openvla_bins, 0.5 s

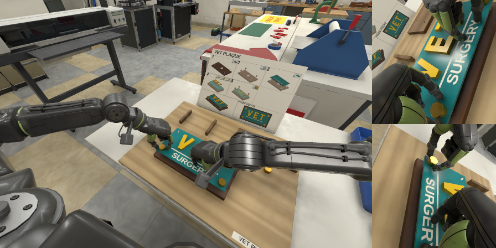R 48 147 504, 0 71 70, -61 -56 57, 19, tips 15 23 124, 15 71 125, 6 44 75, -10 40 66, -21 39 60. L -88 83 566, 0 71 70, -96 20 -21, 12, tips 7 -27 124, 25 -64 126, 7 -44 70, -10 -42 63, -22 -41 56. Base. Camera 529, 0 -71 -70

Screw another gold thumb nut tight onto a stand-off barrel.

128 128 128 128 128 128 51 128 128 128 128 128 128 128 128 128 128 128 128 128 128 128 128 128 128 128 128 128 0 130 117 126 126 139 126 128 128 128 128 128 128 128 128 128 128 128 128
